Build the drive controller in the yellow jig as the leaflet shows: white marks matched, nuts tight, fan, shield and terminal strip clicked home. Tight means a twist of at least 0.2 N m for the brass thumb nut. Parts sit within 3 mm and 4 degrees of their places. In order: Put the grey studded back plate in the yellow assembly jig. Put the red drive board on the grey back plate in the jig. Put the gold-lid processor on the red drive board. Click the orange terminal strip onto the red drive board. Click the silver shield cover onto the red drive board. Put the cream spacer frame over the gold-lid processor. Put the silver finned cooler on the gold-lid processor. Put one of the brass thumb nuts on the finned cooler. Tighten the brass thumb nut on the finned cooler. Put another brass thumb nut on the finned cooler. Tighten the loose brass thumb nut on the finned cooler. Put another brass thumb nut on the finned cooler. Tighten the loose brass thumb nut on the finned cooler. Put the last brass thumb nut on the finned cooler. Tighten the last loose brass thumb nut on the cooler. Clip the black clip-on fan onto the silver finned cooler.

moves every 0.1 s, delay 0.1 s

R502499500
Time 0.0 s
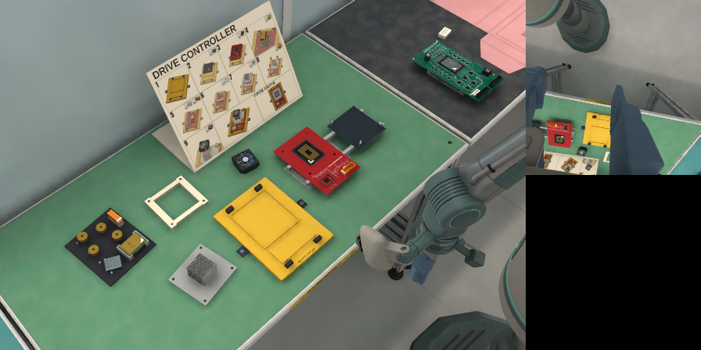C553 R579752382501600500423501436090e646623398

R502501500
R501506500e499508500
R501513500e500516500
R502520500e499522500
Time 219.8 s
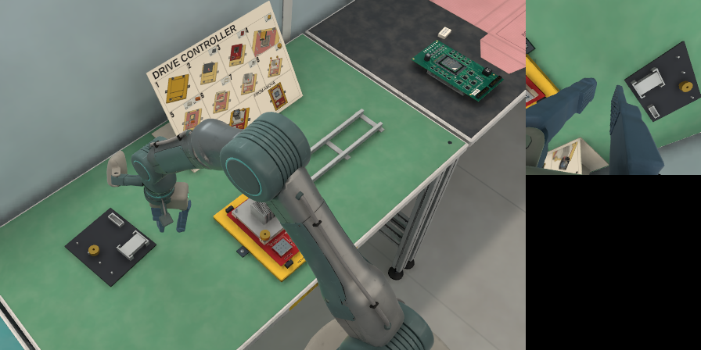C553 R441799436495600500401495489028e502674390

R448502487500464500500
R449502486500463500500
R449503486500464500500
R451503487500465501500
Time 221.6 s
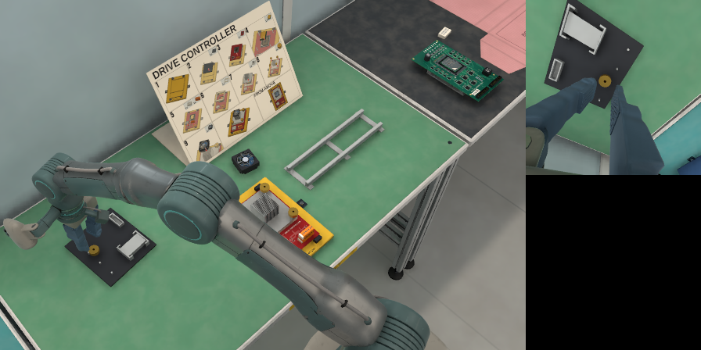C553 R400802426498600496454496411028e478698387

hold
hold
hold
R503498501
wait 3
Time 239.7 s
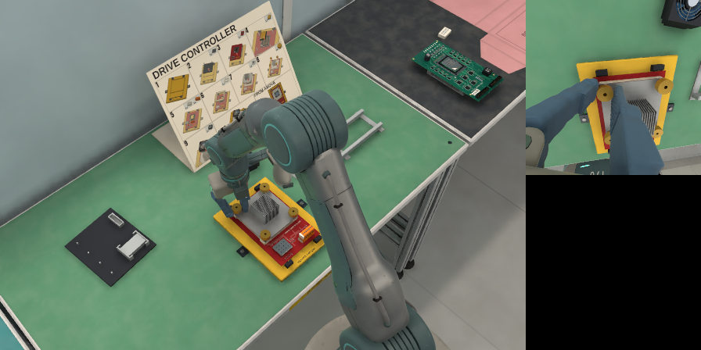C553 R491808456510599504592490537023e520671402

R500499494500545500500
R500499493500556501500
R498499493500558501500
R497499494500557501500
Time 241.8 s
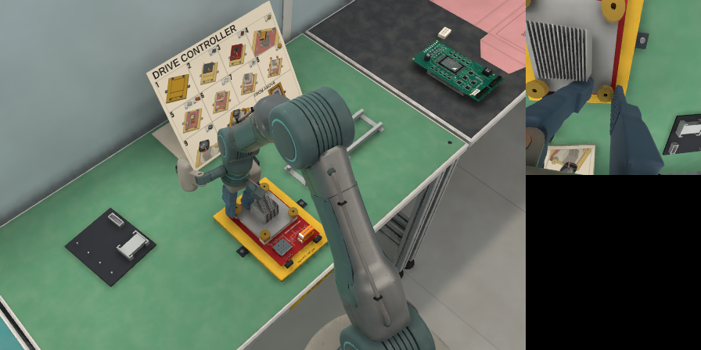C553 R485808453491599494418489444032e522671404

R504498494500456500500
R506499494500445500500
R508499496500443500500
R508499498501443499500
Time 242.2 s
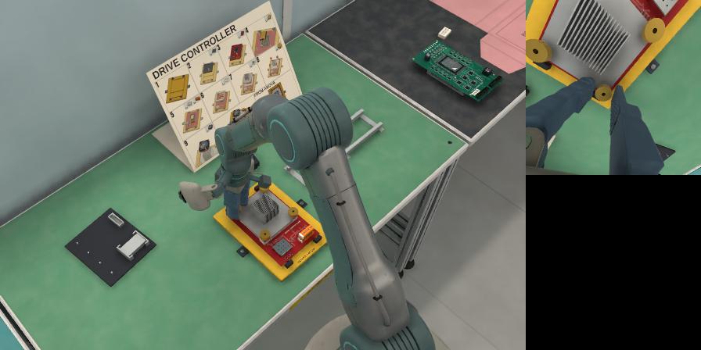C553 R487808451497599490478490403031e522672404

R508499499501444499500
R508499501500444499500
R508499503500444499500
R506499504500444499500
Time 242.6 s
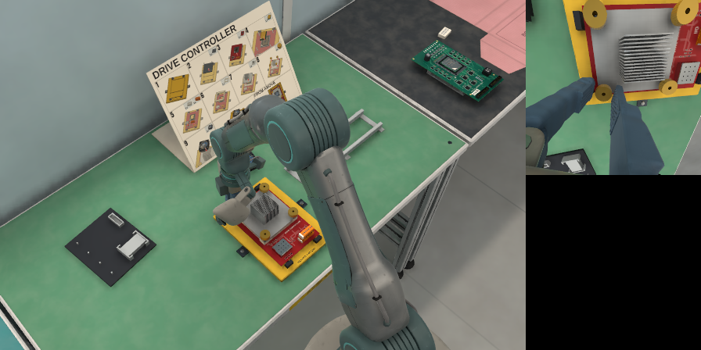C553 R490808452505600492558490419031e521672404

R505499504500444499500
R504499506501444499500
R503499507501444499500
R501498507501444499500
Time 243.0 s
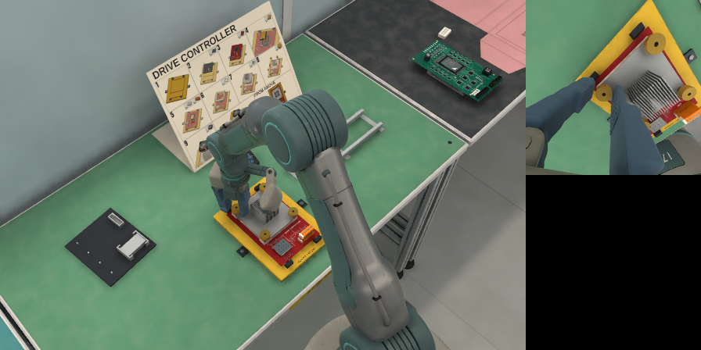C553 R492808455510599499599490490031e520672403

R499498506501448499469
R498499503500467499500
R497499499500492500500
R500499496500522500500
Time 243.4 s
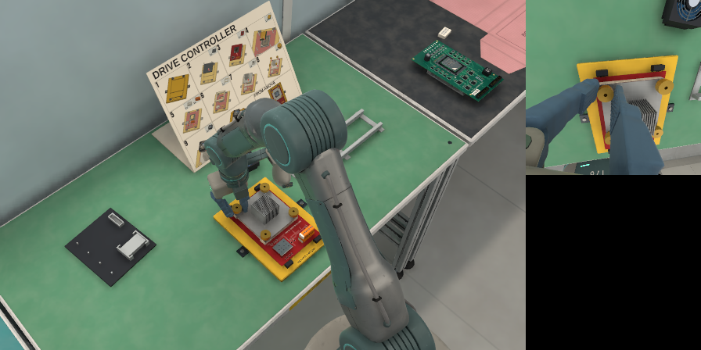C553 R491808456510599504592489538024e520671402

R500499494501546501500
R499499493500556501500
R498499493500557501500
R497499493499557501500
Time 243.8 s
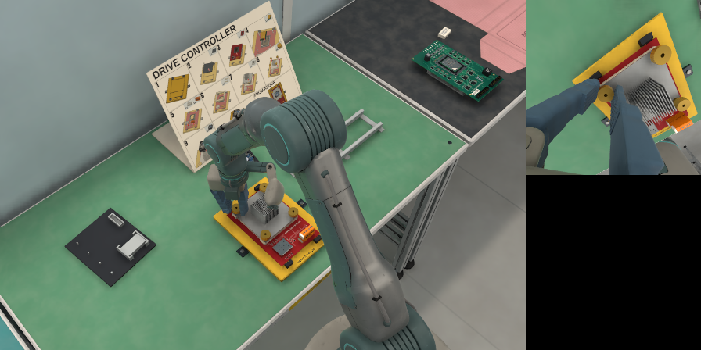C553 R491808454510599497593489465024e519672403

R496499494500557501500
R495499495500557501500
R494499496500556502500
R494499498500556502500
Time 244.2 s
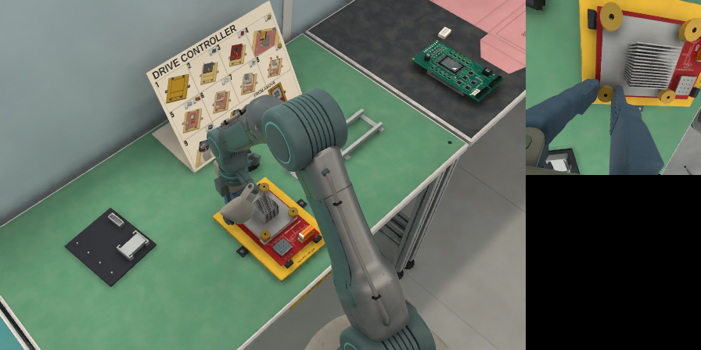C553 R489808452504599490535489407024e520673404

R494499499500556501500
R494499500500556501500
R494499501500556501500
R495499503500556501500
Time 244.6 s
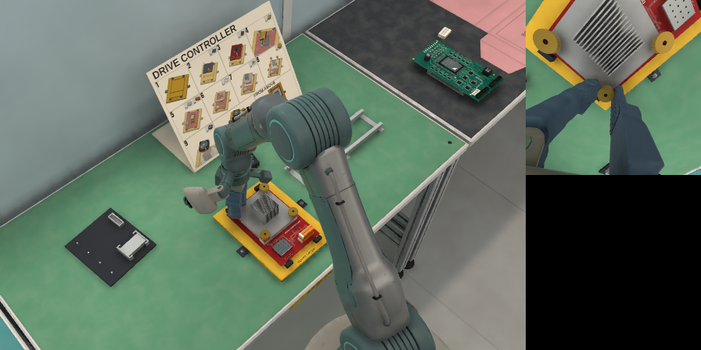C553 R487808452495599491453490412024e522672404

R495499503500552501510
R496499501500533501507
R497499499500508501500
R501499495500478500500
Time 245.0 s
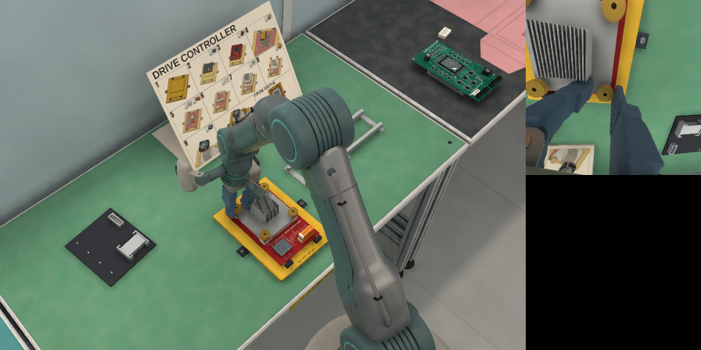C553 R485808453491599494417490445033e522671404

R504498493501455500500
R507498494500444500500
R508499496500443499500
R508500498500444499500
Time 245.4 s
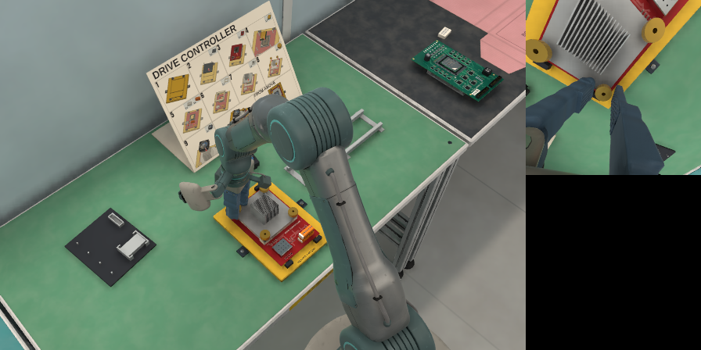C553 R487808451497599490477490403031e522672404

R508499499500444499500
R508499501500443499500
R507499502500443499500
R507499503500444499500
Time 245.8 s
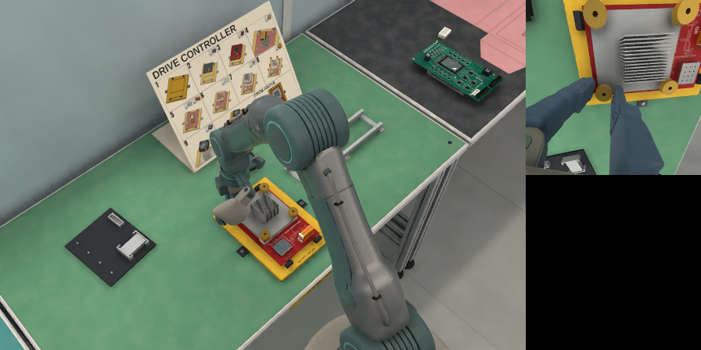C553 R490808452506599492558490419031e520672404

R506498505500444499500
R504498506500444499500
R502499507501444500500
R501499507501444500500
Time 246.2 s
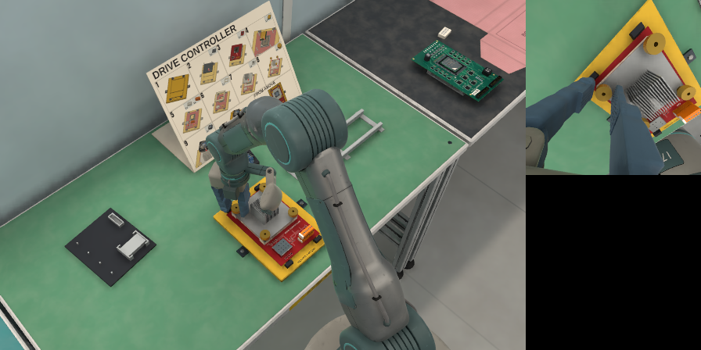C553 R492808455510600499599490490031e520672403

R500498506501448499500
R499498504501468499500
R500499501501489500500
hold
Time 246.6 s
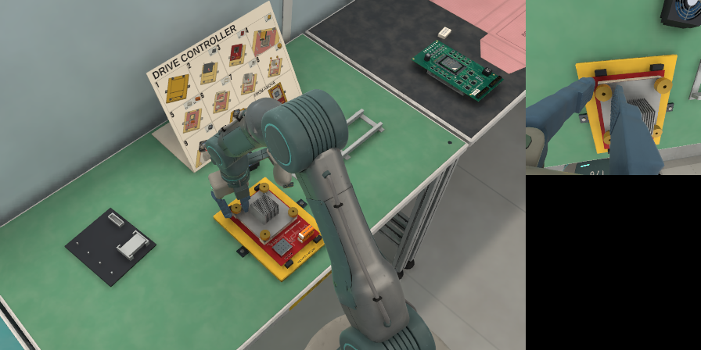C553 R492808457509599504592490539031e520671402

R501499499500500500500
hold
hold
R499499498500501500469
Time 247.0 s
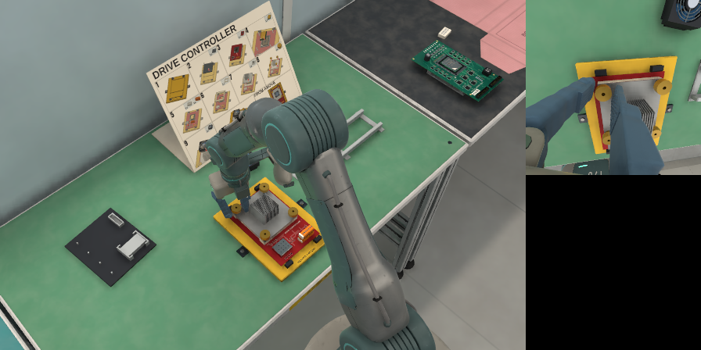C553 R492808457509599504591490539031e520671402

R498499497500504500500
R498499495500523500500
R500499494500545500500
R499499493500555501500
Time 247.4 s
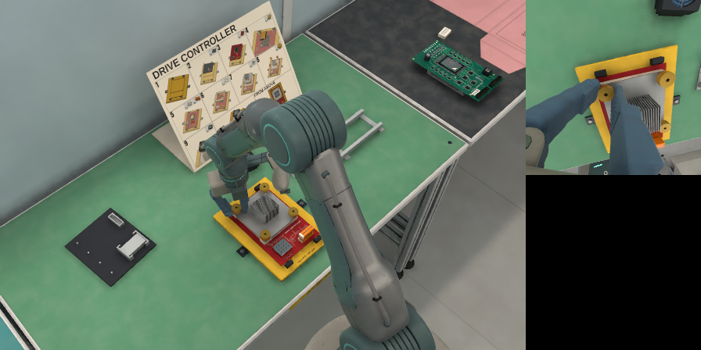C553 R491808455511599501599489506023e519672403

R499499493500557501500
R497499494499556501500
R496499494499556501500
R495499495500556501500
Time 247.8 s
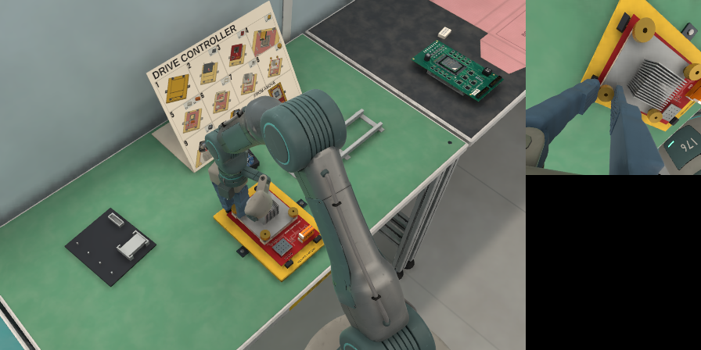C553 R490808453508599493570489429023e520673404

R495499496500556501500
R494499497500556501500
R494499499500556501500
R494499500500556501500
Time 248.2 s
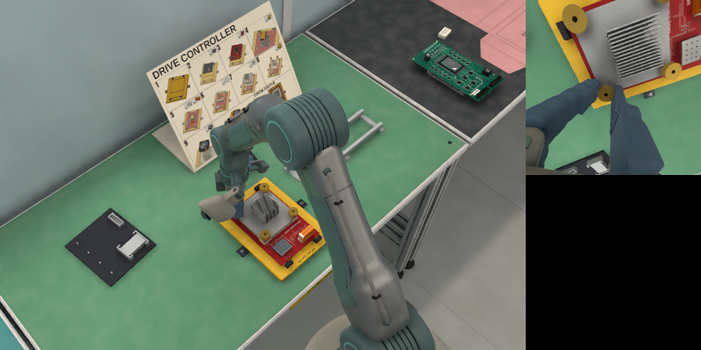C553 R488808452500599489493489401023e521672405

R495499501500556501500
R495499502500556501500
R496499503500553501510
R497499501500533501508
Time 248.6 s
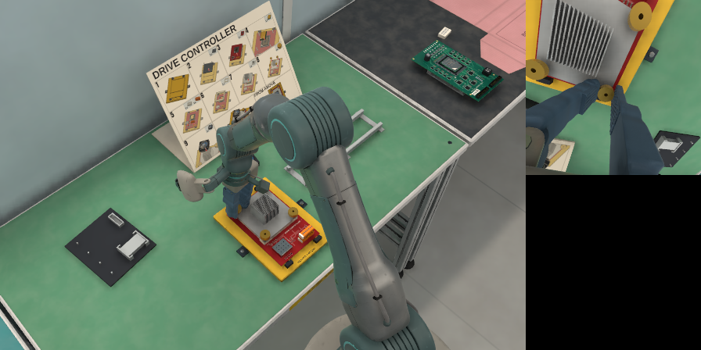C553 R486808453492599493422489438023e522671404

R498499498500508500500
R500499495500478500500
R503498494501455500500
R506498494501444500500
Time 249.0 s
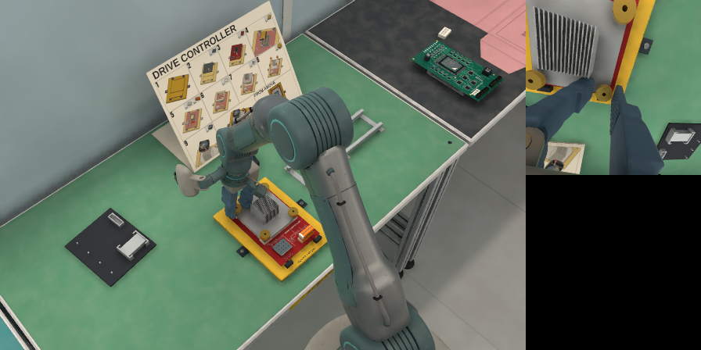C553 R486808452494599492439490421031e522671404

R508499495500443499500
R509499497500444499500
R508499499500444499500
R508499501500443499500
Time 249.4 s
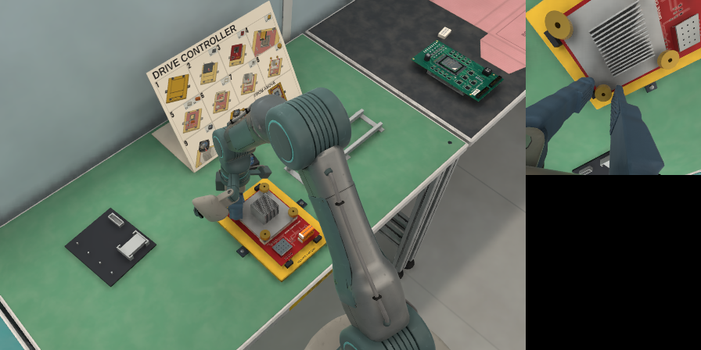C553 R489808451502600490519490402031e521672404

R507499503500443499500
R506499504500444499500
R506499505500444499500
R504499506500444499500
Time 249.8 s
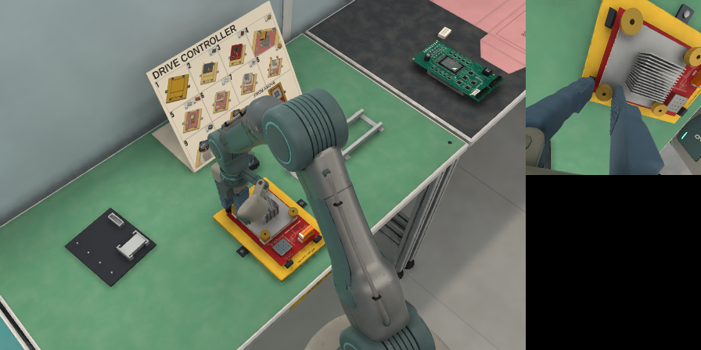C553 R492808453509599495586490450031e520672404

R502498507501444499500
R501498507501444500500
R500498506501448499469
R498499503501468499500
